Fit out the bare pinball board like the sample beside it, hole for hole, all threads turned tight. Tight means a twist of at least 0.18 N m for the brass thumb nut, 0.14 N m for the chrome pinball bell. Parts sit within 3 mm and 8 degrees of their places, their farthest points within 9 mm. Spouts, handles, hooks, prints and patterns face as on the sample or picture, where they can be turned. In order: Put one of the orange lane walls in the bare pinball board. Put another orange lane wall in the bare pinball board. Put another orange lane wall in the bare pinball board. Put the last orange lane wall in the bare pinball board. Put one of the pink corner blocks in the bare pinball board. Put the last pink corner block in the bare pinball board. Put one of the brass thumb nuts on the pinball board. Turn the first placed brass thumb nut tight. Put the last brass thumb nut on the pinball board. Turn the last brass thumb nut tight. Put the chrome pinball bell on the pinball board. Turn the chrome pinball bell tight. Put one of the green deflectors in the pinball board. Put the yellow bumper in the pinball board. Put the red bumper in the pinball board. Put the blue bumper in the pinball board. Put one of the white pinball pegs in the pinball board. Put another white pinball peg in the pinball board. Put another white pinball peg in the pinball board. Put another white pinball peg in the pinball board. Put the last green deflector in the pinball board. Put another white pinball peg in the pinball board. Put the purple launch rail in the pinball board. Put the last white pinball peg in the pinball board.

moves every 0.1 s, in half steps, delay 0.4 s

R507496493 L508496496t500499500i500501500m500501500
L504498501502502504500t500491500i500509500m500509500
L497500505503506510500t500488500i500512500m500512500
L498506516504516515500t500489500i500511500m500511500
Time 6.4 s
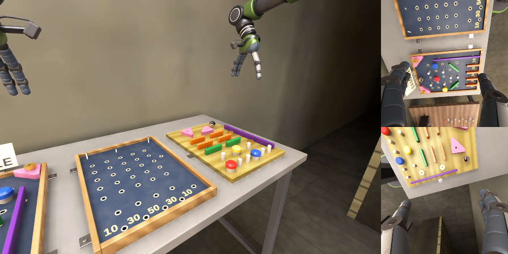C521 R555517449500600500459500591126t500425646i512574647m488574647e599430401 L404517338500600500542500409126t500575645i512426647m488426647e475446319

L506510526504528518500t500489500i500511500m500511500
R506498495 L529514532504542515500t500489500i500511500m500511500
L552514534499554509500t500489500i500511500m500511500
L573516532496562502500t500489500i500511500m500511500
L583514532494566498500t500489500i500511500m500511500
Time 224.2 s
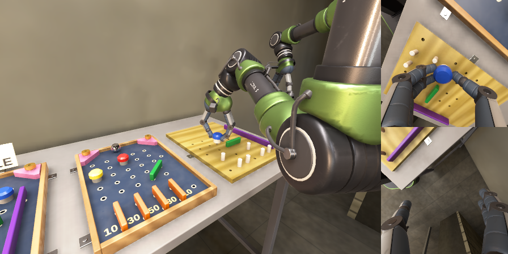C521 R601538459500600500496500600126t500425646i512574647m488574647e623452399 L515562391502600499410502543027t500521644i512477647m488477647e539529301

L371498506
L372498505500500500500
L376500505
L386508505t500482493
L403520502
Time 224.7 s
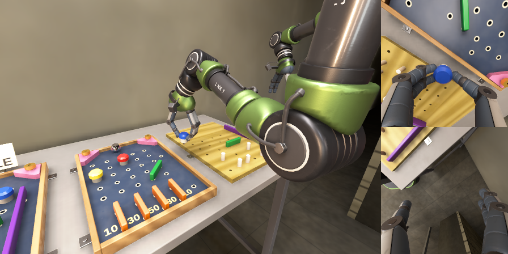C521 R601538459500600500496500600126t500425646i512574647m488574647e623452399 L489562393503600499410503543027t500521644i512477647m488477647e537529309

L433538501502500501500
L461550499
L486546500
L497532498
L501516498
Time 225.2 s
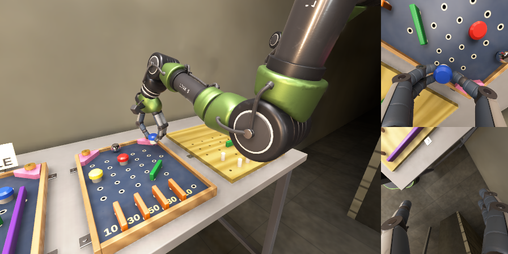C521 R601538459500600500496500600126t500425646i512574647m488574647e623452399 L462564394504600499410504543027t500521644i512477647m488477647e527527320

hold
hold
hold
hold
hold
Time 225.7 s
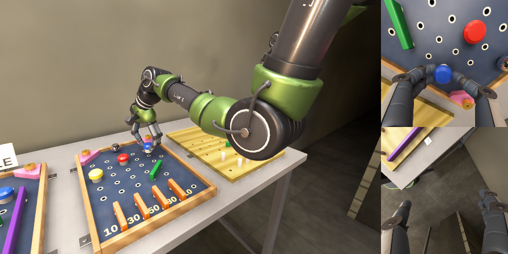C521 R601538459500600500496500600126t500425646i512574647m488574647e623452399 L456573394503600499410503543027t500521644i512477647m488477647e526527321

L504496498
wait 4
L501500498
L501504498498500499500
L501508498
L501510498
L501510498
L501510498
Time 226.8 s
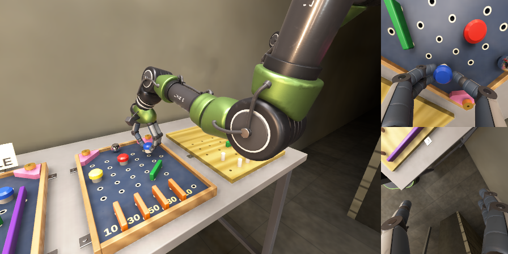C521 R601538459500600500496500600126t500425646i512574647m488574647e623452399 L456573394503600499410503543027t500521644i512477647m488477647e526527321

L502510497
L502510497
L502512497t500482494i500519493m500519493
L504514498
L504516498
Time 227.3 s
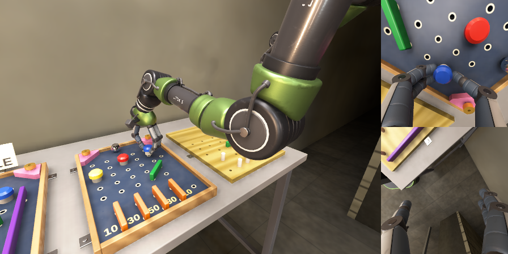C521 R601538459500600500496500600126t500425646i512574647m488574647e623452399 L456576394504600499410504543027t500521644i512477647m488477647e526527321

L502518497
L502518497
L502518497
L502522497
L502524497
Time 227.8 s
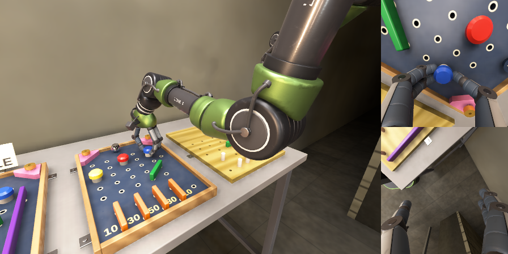C521 R601538459500600500496500600126t500425646i512574647m488574647e623452399 L456578394504600499410504543027t500522645i512478646m488478646e526527321

L501500498t500480492i500516495m500516495
hold
hold
hold
hold
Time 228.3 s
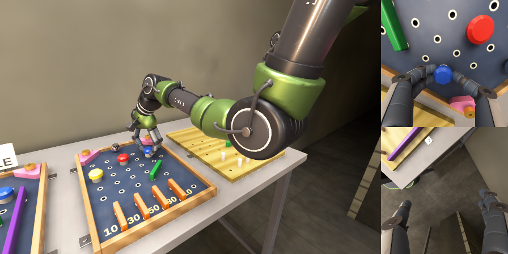C521 R601538459500600500496500600126t500425646i512574647m488574647e623453398 L456578394503600499410503543027t500521644i512478646m488478646e526527321

hold
L504500498t500489496i500510497m500510497
L504498498t500499500i500501500m500501500
Lt500501500i500499500m500499500
Lt500502500i500497500m500497500
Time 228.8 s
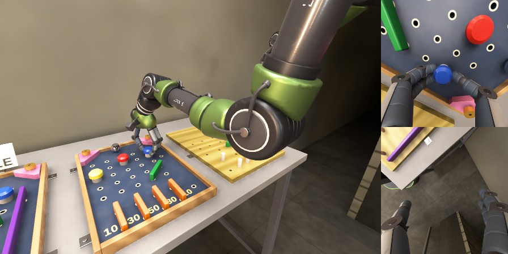C521 R601538459500600500496500600126t500425646i512574647m488574647e623452399 L456578394504600499410504543027t500521644i512477646m488477646e526527321

Lt500503500i500496500m500496500
Lt500503500i500496500m500496500
L502498497t500503500i500498500
hold
Lt500503500
L501494498t500503501i500499500
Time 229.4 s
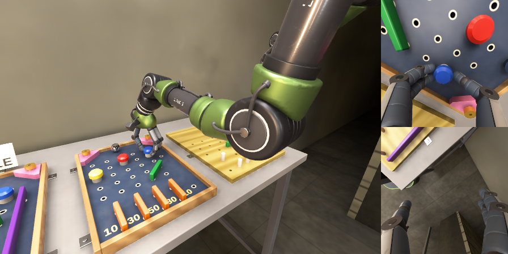C521 R601538459500600500496500600126t500425646i512574647m488574647e623452399 L456578394504600499410504543034t500525645i512473646m488474646e526527321

L501486498
L504470498
L508450499
L526446501
L551456504
L582474509
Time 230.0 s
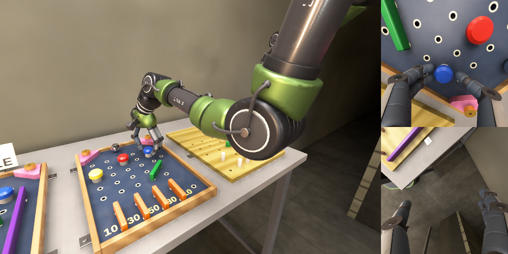C521 R601538459500600500496500600126t500425646i512574647m488574647e623452399 L456577394504600499410504543041t500530645i512471646m488472647e526527321

L610486514502500501500
L627494514
L634498514
L636498515500500500500
L636498515
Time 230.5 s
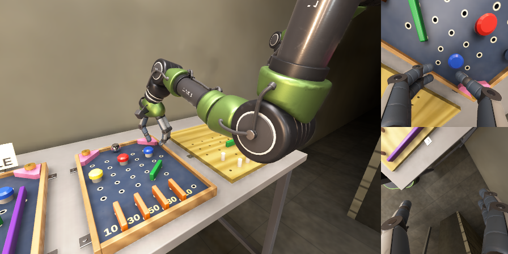C521 R601538459500600500496500600126t500425646i512574647m488574647e623452399 L466568396504600499410504543041t500530646i512471646m488472647e528527319

L636500515502500501500
L636500515
L636500515
L636498515500500500500
L636498515
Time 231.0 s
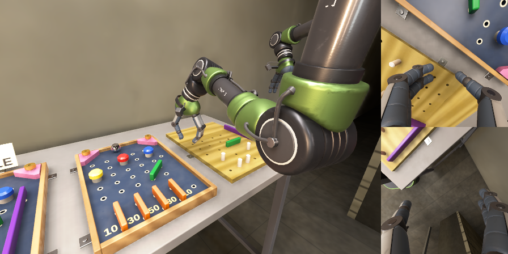C521 R601538459500600500496500600126t500425646i512574647m488574647e623452399 L496568400502600499410502543041t500530646i512471646m488472647e536529312

L635498517499500502500
L632498518
L627500514500500500500
L610504511
L580516508
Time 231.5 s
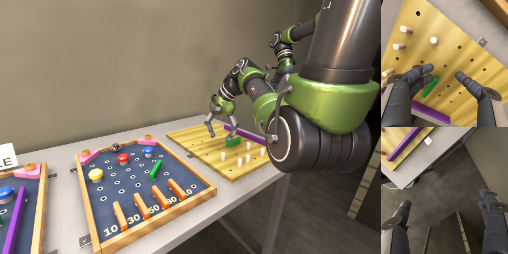C521 R601538459500600500496500600126t500425646i512574647m488574647e623452399 L526568404501600500410501543041t500530646i512471646m488472647e539529311

L548532505
L522552501
L507556497
L502546497
L500526497
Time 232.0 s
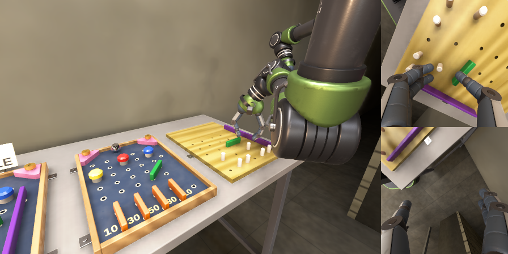C521 R601538459500600500496500600126t500425646i512574647m488574647e623452399 L550570407500600500410500543041t500530646i512471646m488472647e542528317

L501512498
hold
hold
hold
hold
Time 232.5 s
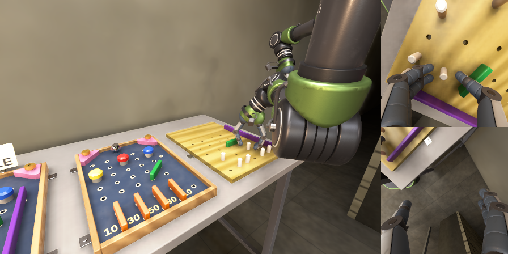C521 R601538459500600500496500600126t500425646i512574647m488574647e623452399 L552579407500600500410500543041t500530646i512471646m488472647e543528317

hold
L498498499
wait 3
L498496499t500496500i500504500m500504500
Lt500495500m500505500
L498496499t500495500i500504500
Lt500495500i500504500m500505500
Lt500495500i500504500m500505500
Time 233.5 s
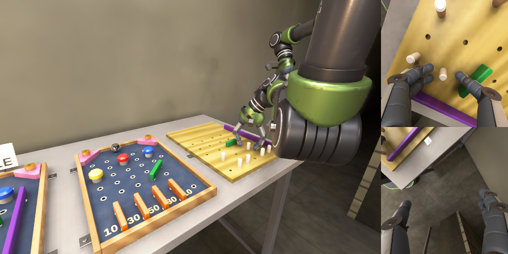C521 R601538459500600500496500600126t500425646i512574647m488574647e623452399 L552580407500600500410501543041t500530646i512471646m488472647e543528317

Lt500495500i500504500m500505500
Lt500495500i500504500m500505500
L500498497t500495500i500504500m500505500
Lt500495500i500504500m500505500
Lt500495500i500504500m500505500
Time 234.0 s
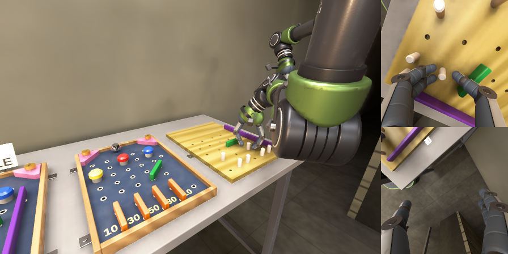C521 R601538459500600500496500600126t500425646i512574647m488574647e623452399 L551579407500600500410500543027t500522645i512477646m488479646e543528317

Lt500495500i500504500m500505500
Lt500495500i500504500m500505500
Lt500495500i500504500m500505500
L501498498t500495500i500504500m500505500
L501492498t500495500i500504500m500505500
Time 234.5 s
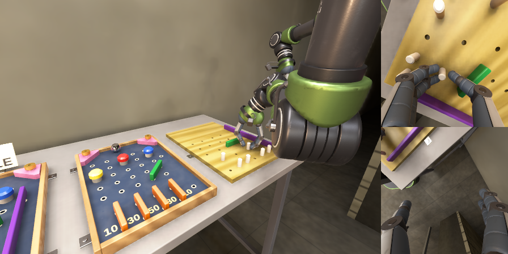C521 R601538459500600500496500600126t500425646i512574647m488574647e623452399 L551579407500600500410500543014t500515645i512483646m488486647e542528317

L501482498t500500499i500504501m500500499
L500460497t500497498i500501499m500503498
L493440495t500494497i500503498m500505497
L477428491t500491497i500504498m500507498
L454432482500498500500t500493498i500504499m500505499
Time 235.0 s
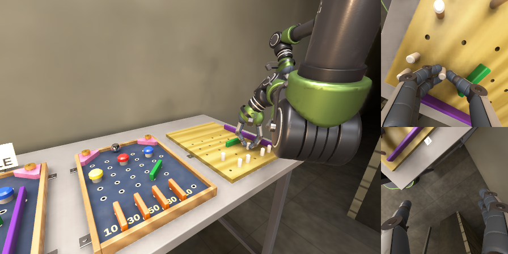C521 R601538459500600500496500600126t500425646i512574647m488574647e623452399 L551579407500600500410500543005t500510646i512487647m488490647e542528317

L423452470500496500500
L399474463500496500500m500506498
L384490457500496500500i500504498
L378496455500496500500t500494497
L376498454500496500500
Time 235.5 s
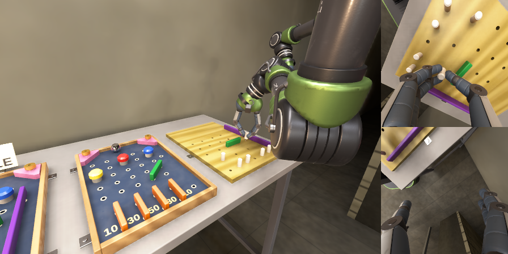C521 R601539459500600500496500600126t500425646i512574647m488574647e623452399 L546566406501600500409501542003t500508645i512487647m488490647e542528316

L376500454499496502500t500493497i500505498
L378500455499496502500t500493497m500507497
L378500455500496500500
L376498454500496500500
L376498454500496500500
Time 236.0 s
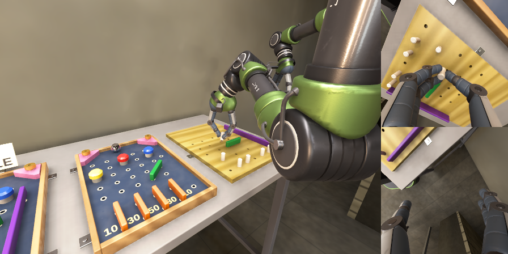C521 R601538459500600500496500600126t500425646i512574647m488574647e623452399 L523564397502600500408502540002t500508645i512487646m488490647e539529306

L376498454499496502500
L376498454499496502500
L376498454499496502500
L378498455500496500500
L378498455500496500500
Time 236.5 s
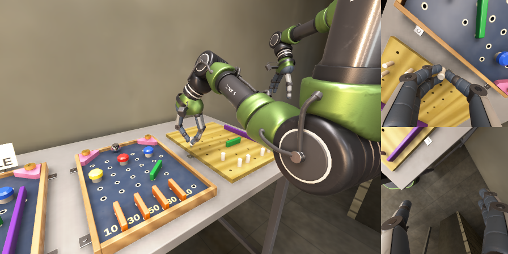C521 R601538459500600500496500600126t500425646i512574647m488574647e623452399 L492564386503600500407503536002t500508645i512487646m488491647e540529303

L377498452500496500500
L376498454499496502500
L378498455499496502500
L387506459499496502500
L402518462500496500500
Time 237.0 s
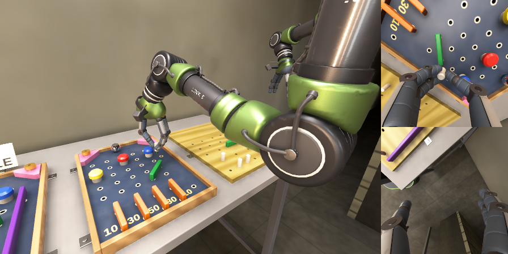C521 R601538459500600500496500600126t500425646i512574647m488574647e623452399 L464564376504600499406504534002t500508645i512487646m488491647e536529308

L429538472
L458552483
L484548491
L496532495
L502514497
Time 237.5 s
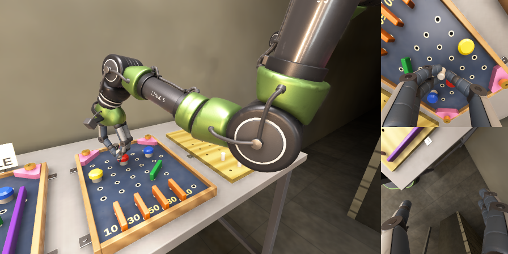C521 R601538459500600500496500600126t500425646i512574647m488574647e623452399 L438566367505600499405505531002t500508645i512487646m488491647e524527315

hold
L501500498
hold
hold
hold
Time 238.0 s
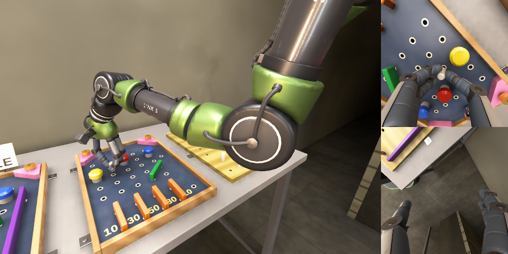C521 R601538459500600500496500600126t500425646i512574647m488574647e623452399 L435574365504600499405504530002t500508645i512487646m488491647e522527315

L500500500498500496500
L499504502499500492500
L497506500499500492500
L498508499
L501508498
L502508497
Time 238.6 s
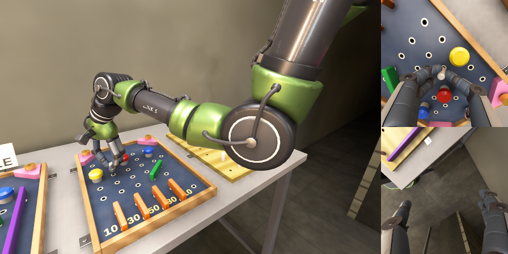C521 R601538459500600500496500600126t500425646i512574647m488574647e623452399 L434575366506600498405506530002t500508645i512487646m488491647e522527316

L504510498
L502512497
L501514498
L501514498
L502514497
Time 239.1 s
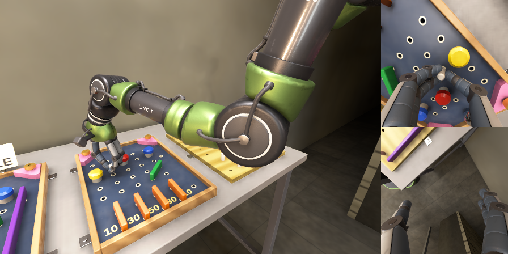C521 R601538459500600500496500600126t500425646i512574647m488574647e623452399 L434577366508600498405509530002t500508645i512487646m488491646e520526317

L504514498
L504516498
L504516498
hold
L501498498
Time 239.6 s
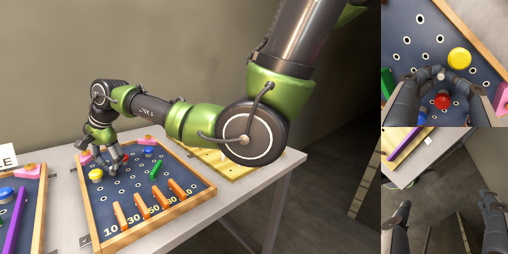C521 R601538459500600500496500600126t500425646i512574647m488574647e623452399 L434579366508600498405509530001t500507644i512487646m488492646e520526317

hold
hold
hold
hold
hold
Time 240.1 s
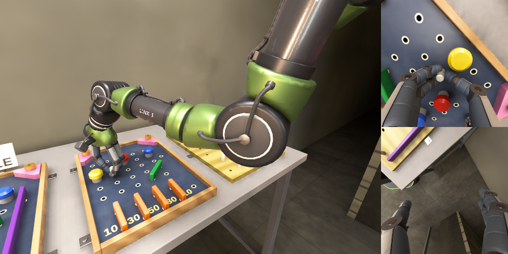C521 R601538459500600500496500600126t500425646i512574647m488574647e623453399 L434580366509600498405509530000t500507644i512487646m488494645e520526317

L504500498i500506498
L504498498t500496498i500505498m500502499
Lt500503500i500501500m500497500
L502496497t500509501i500497500m500491501
Lt500511501i500496500m500490501
Lt500510501i500496501m500488502
Lt500505501i500496501m500488502
Lt500503501m500491502
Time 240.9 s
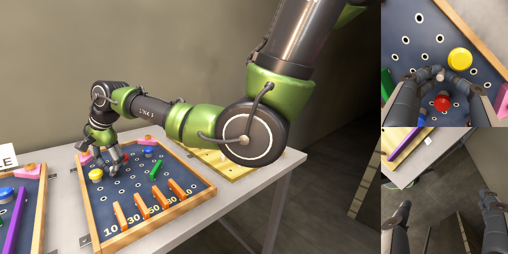C521 R601538459500600500496500600126t500425646i512574647m488574647e623452399 L434580366508600498405509530000t500507644i512487646m488493645e520526317

Li500499500m500498500
Lt500501500i500501500m500502500
L501496498t500503500i500499500m500501500
L503490500
L504472498
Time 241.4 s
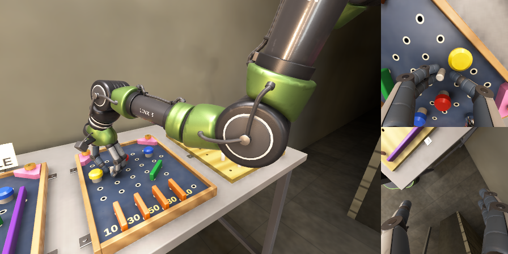C521 R601538459500600500496500600126t500425646i512574647m488574647e623452399 L434580366508600498405509530020t500518646i512482647m488481647e520526317

L506452499t500500499
L520440499t500499500
L541442504
L570458508
L597476512500500503500
L616490516
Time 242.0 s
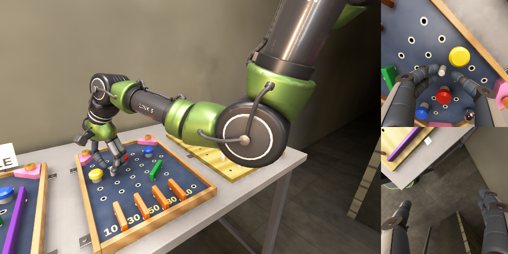C521 R601538459500600500496500600126t500425646i512574647m488574647e623452399 L434576366508600498405509530023t500521646i512481647m488481647e520526317

L626496516500500503500
L629498518
L629500518502500501500
L628500517502500501500
L628500517500500503500
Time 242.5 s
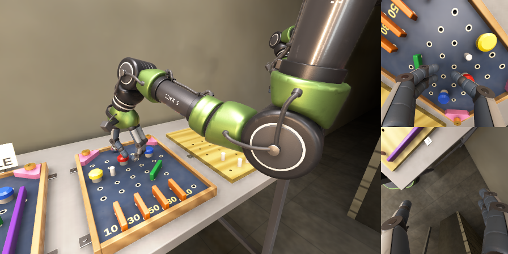C521 R601538459500600500496500600126t500425646i512574647m488574647e623452399 L453568369507600498405507530022t500520646i512481647m488481647e530528312

L628498517
L629498518502500501500
L629498518502500501500
L629500515502500501500
L628500517502500501500
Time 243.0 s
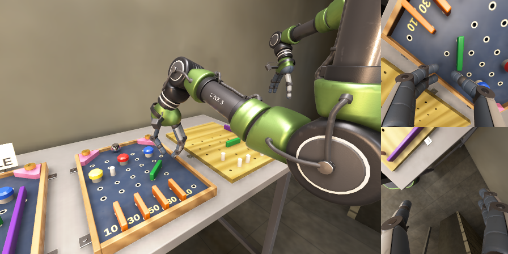C521 R601538459500600500496500600126t500425646i512574647m488574647e623452399 L481568373504600498405504530022t500520646i512481647m488481647e543529300

L628500517502500501500
L628498520502500501500
L629500518
L625500517500500500500
L618500517500500500500
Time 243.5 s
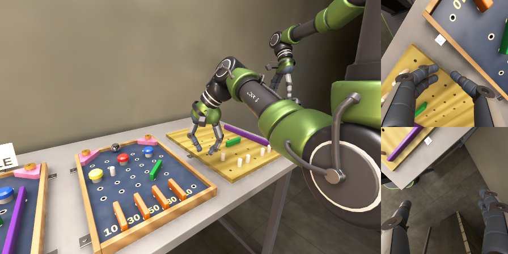C521 R601538459500600500496500600126t500425646i512574647m488574647e623452399 L507568377502600499405502530022t500520646i512481647m488481647e543528290

L597506515
L569520510500500500500
L538538505
L516554502
L506554499
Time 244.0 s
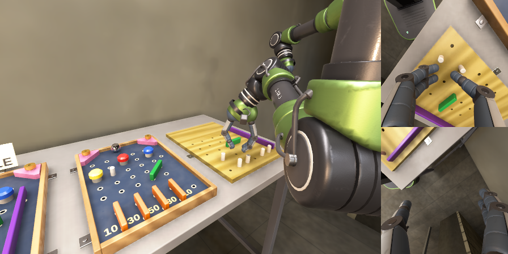C521 R601538459500600500496500600126t500425646i512574647m488574647e623452399 L537568382500600500405500530022t500520646i512481647m488481647e537528292

L502542497
L501524498
hold
hold
hold
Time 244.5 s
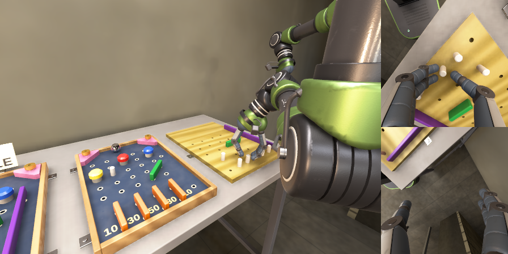C521 R601538459500600500496500600126t500425646i512574647m488574647e623452399 L543577383500600500405500530022t500520646i512481647m488481647e536528295

Lt500495500i500505500m500505500
Li500506500m500506500
L500500497t500494500
Lt500494500i500506500m500506500
Lt500494500i500506500m500506500
Lt500494500i500506500m500506500
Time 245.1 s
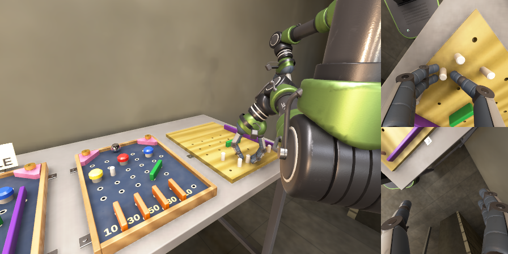C521 R601538459500600500496500600126t500425646i512574647m488574647e623452399 L543579383500600500405500530019t500518646i512483647m488483647e536528295

Lt500499499i500506499m500507499
Lt500497498i500503498m500503498
Lt500494497i500505498m500504498
Lt500489496i500506497m500505497
L501498498
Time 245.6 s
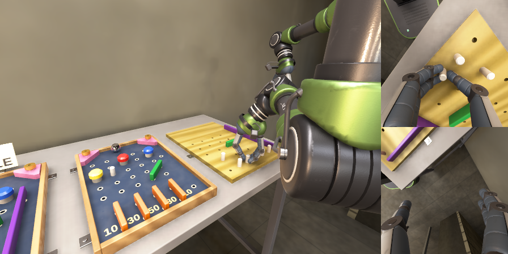C521 R601538459500600500496500600126t500425646i512574647m488574647e623452399 L543579383500600500405500530005t500511646i512490648m488490648e536528295

L501492498i500507497
L501482498t500492497i500508497m500506498
L500462497
L495442497
L480430493
